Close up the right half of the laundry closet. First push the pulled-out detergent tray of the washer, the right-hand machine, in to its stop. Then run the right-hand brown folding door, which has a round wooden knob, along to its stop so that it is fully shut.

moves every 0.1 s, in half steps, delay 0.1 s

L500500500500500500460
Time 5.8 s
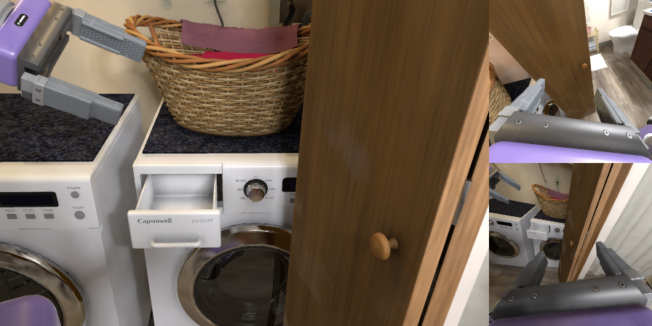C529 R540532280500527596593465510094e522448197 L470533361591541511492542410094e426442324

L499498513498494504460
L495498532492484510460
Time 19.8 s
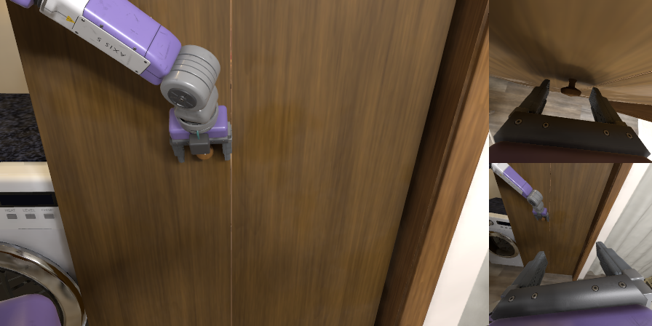C529 R540532280500527596593465510094e522448197 L483588422500582558600496506077e426495367

L501456444
L501452437
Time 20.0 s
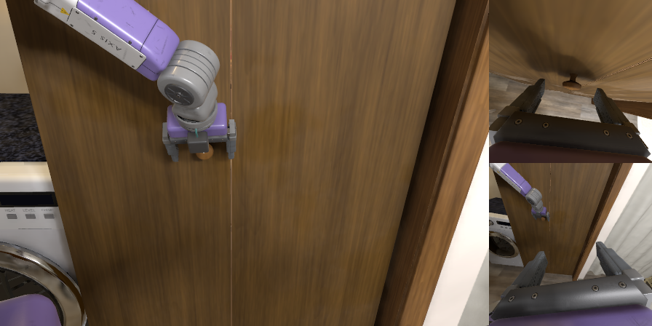C529 R540532280500527596593465510094e522448197 L483585417500582558600496506094e425492366

L501456440
L501466454e494468484
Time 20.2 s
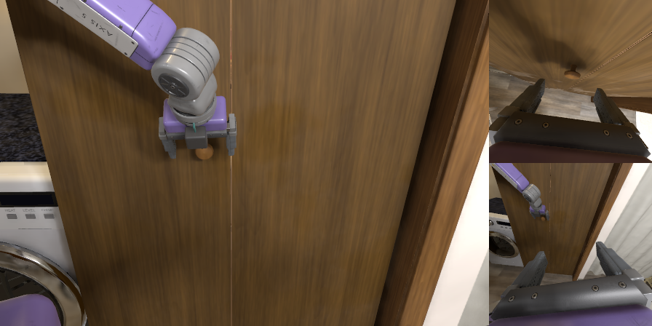C529 R540532280500527596593465510094e522448197 L483579411500582558600496506094e425486364

L500478471
L500490486
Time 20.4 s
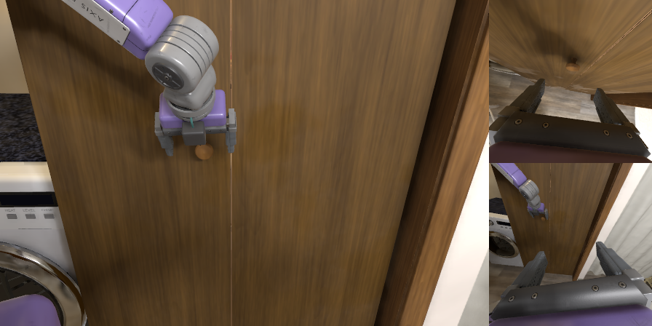C529 R540532280500527596593465510094e522449197 L483575405500581558600496506094e424482362

hold
hold
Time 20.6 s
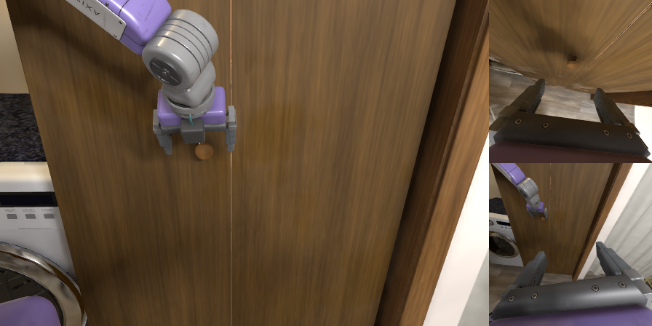C529 R540532280500527596593465510094e521449197 L483574404500582558600496506094e424481361

hold
hold
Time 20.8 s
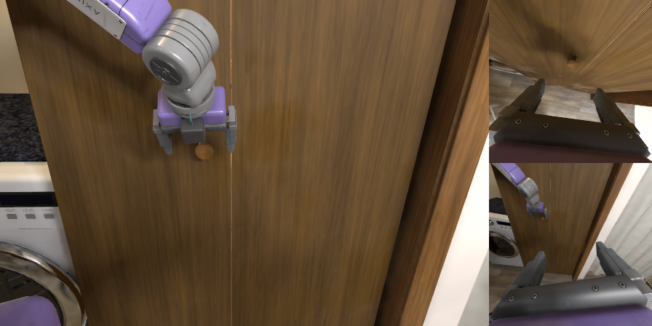C529 R540532280500527596593465510094e521449197 L483574403500582558600496506094e424481361

hold
hold
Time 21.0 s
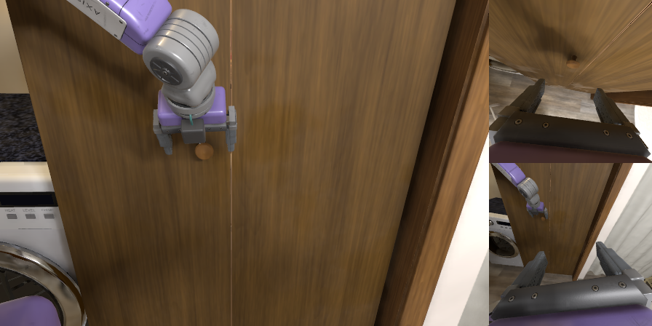C529 R540532280500527596593465510094e521449197 L483574403500582558600496506094e424481361

hold
hold
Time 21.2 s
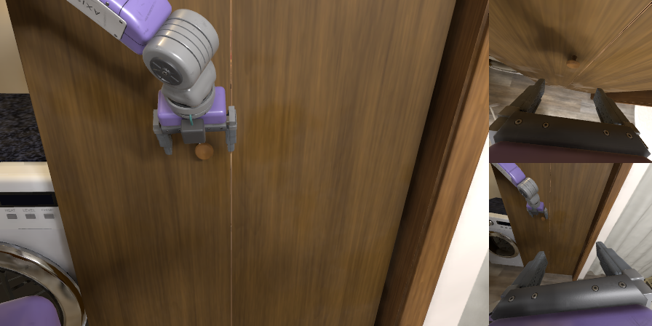C529 R540532280500527596593465510094e521449197 L483574403500582558600496506094e424481361

hold
hold
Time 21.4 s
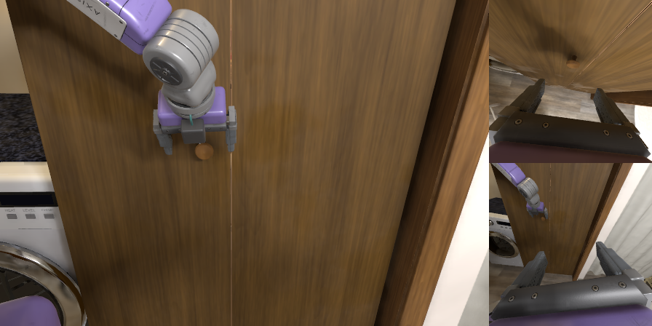C529 R540532280500527596593465510094e521449197 L483574403500582558600496506094e424481361

done
